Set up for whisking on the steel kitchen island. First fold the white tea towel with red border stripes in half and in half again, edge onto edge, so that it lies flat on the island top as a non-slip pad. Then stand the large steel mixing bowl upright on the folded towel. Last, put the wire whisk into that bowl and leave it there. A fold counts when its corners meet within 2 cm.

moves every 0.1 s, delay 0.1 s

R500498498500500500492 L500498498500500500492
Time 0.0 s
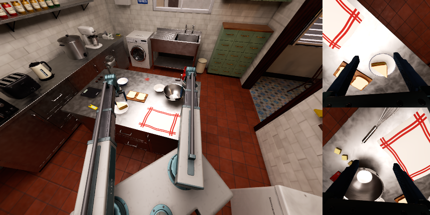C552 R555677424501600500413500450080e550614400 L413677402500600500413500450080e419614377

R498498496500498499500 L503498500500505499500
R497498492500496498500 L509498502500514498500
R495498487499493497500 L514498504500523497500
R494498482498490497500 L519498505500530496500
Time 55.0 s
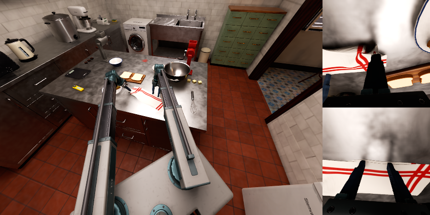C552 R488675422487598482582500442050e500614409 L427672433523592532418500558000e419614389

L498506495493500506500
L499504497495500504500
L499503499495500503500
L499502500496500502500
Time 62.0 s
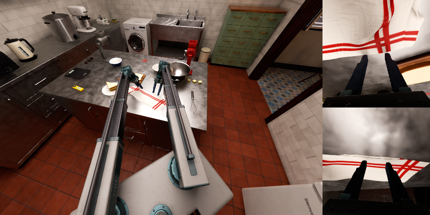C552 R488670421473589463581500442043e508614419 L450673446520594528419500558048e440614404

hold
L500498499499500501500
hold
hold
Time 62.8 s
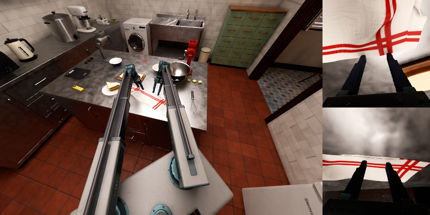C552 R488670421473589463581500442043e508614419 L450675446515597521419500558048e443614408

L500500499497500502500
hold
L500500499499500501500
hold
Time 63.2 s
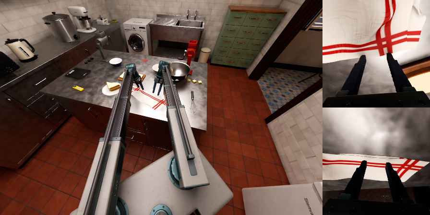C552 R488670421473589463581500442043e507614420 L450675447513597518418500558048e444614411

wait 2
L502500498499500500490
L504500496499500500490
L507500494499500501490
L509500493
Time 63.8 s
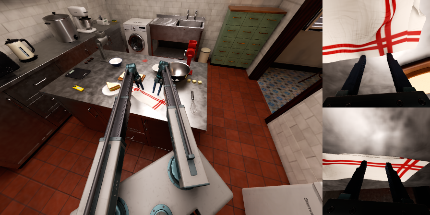C552 R488670421473589463581500442043e507614420 L451675446513598518418500558048e445614410

L508500494
L506500496500500500490
L504500498500500500490
L502500499500500500490
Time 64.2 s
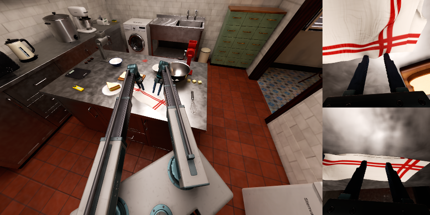C552 R488670421473589463581500442043e507614420 L453675444513598517418500558031e447614409

L501500500500501500490
L499500501501500500490
L498497502505500497490
L498494502509500495491
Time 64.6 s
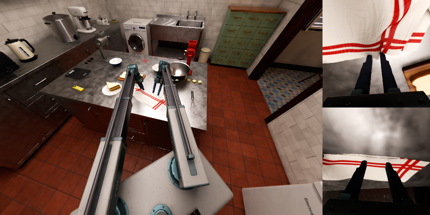C552 R488670421473589463581500442043e507614420 L454675444514597518418501558014e446614407

L498493500507500496493
L499495499503500499495
L499497500501500500500
hold
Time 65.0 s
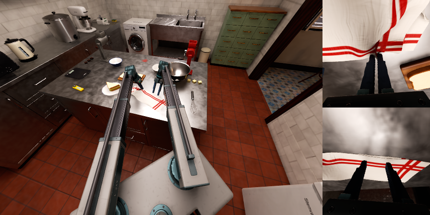C552 R488670421473589463581500442043e507614419 L454674444519595525419501558003e444614403

hold
L500498498
hold
hold
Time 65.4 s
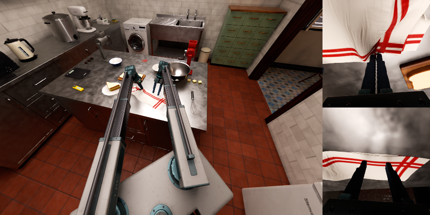C552 R488670421473589463581500442043e508614419 L454674444518595525419500558003e444614403

R500497499 L500497499
R500493499e500496502 L500493499e500496500
R500486499e499488501 L500486499e500488500
R499478499e500481502 L500478499e499481500
R499472499e500478504 L499472499e498478498
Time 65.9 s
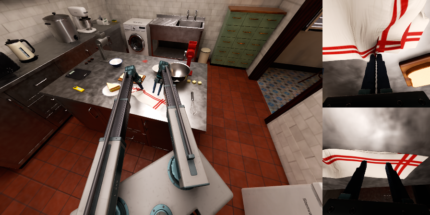C552 R488670421473589463581500442043e508614419 L454674444519595525419500558003e444614403

R500468499e502477505 L499468499e497477496
R500470499e501478504 L499470498e498478497
R500471499e500478502 L500470498e500478499
R499472498e499478501 L500471499e500478500
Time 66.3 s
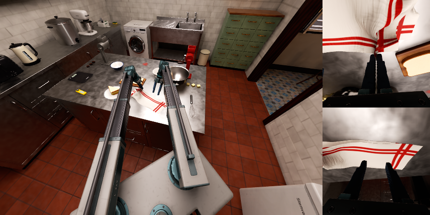C552 R488669421472588462581500442043e508614420 L454673444519594526419500558003e443614402

R500476498e498478499 L500475499e502478503
R500484499e497484498 L500483499e502484503
hold
hold
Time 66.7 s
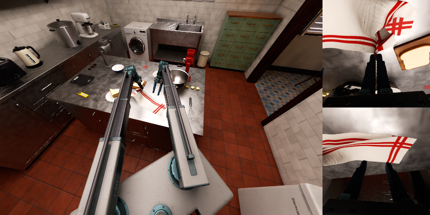C552 R488670421473589463581500442043e508614419 L454674444519595525419500558003e444614403

hold
R499498498
hold
hold
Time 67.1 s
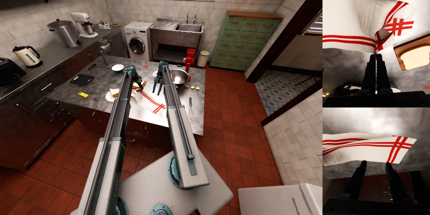C552 R488670421473589463581500442043e507614419 L454674444519595525419500558003e444614403

R504500495501509497503 L500497498501500500500
R508503491502519493500
R511505486503528491500 L500496498502500499500
R513506484503534490500 L500496498
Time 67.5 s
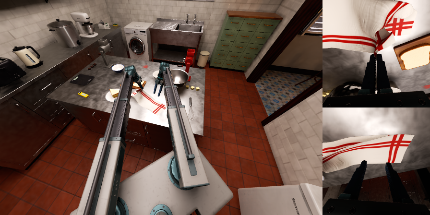C552 R491672418473592472564496424046e510614410 L454673444519594527419500558003e444614401

R514505483503537491500 L500496498502500499500
R514504484504538493500 L501496498502500498500
R514502484504538495500 L500496498502500498500
R514500484504538497500 L500496498502500499500
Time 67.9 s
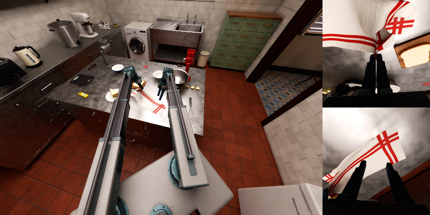C552 R497674411473596493513496401046e516614391 L454673443521593529419500558003e443614400

R514498484503539500500 L500496499502500499500
R514497484503539502500 L501496499502500499500
R514495484504538503500 L500496498502500499500
R514494484504536505500 L500496498502500499500
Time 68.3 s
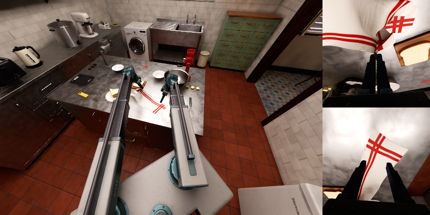C552 R504674404473595517451501413046e521614371 L454672443523592532419500558003e442614398

R512494486503530505500 L500496498502500499500
R508495491502521505500
R504496495501511503500
hold
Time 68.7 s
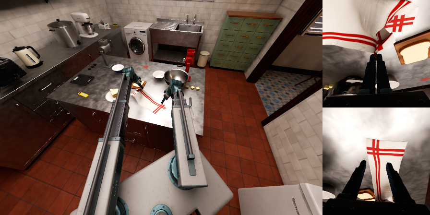C552 R507672401473593526429499429046e524614360 L455671443523591533419499558003e442614397

hold
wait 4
L499498498
R499499499
hold
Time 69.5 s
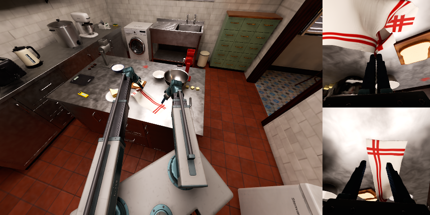C552 R507672401473593526430500429046e524614360 L454671443523591533419499558003e442614397

hold
hold
R500500498 L500500498
R500506498e500508499 L500506498e499508500
R500514499e499516500 L500514499e499516500
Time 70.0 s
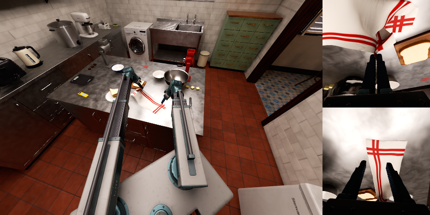C552 R507672401473593526430500429046e524614360 L454671443523591533419499558003e442614397

R499522499e498521501 L500521499e500521502
R499527499e497523503 L500526499e501523503
R500527499e498522502 L500526499e501522503
R500526499e499522501 L500525499e500522502
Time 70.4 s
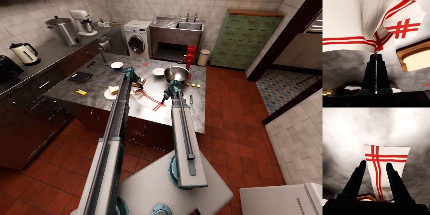C552 R507673401474593525430500429046e524614360 L454672443522592532419499558003e442614397

R500526498e499522500 L500525499e500522501
R500525498e499522500 L500524499e500522500
R500520499e501522498 L500520499e498522498
R500513499e502516497 L499512498e497516497
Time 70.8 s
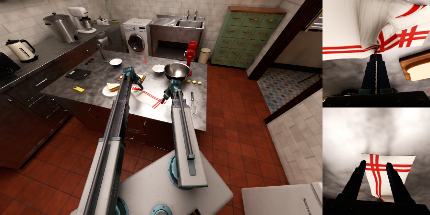C552 R507672401474593526430500429046e524614360 L455672443523592533419499558003e442614397

L499503498
hold
hold
hold
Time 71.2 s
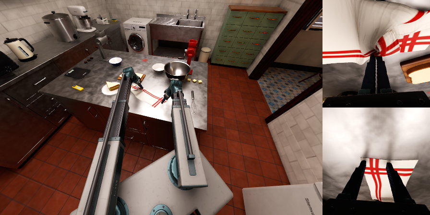C552 R507672401473593526430500429046e524614360 L454671443523591533419499558003e442614397

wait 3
R499501500498501497500
R498503500496501495500
R498502500497501496500
R499501499498500498500
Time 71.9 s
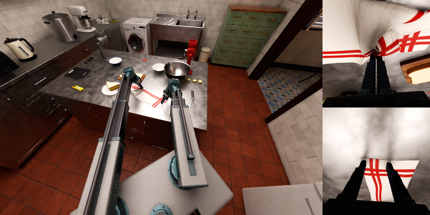C552 R507674401478595523429500430046e522614362 L454671443523591533419499558003e442614397

R500500498498500498500
hold
hold
hold
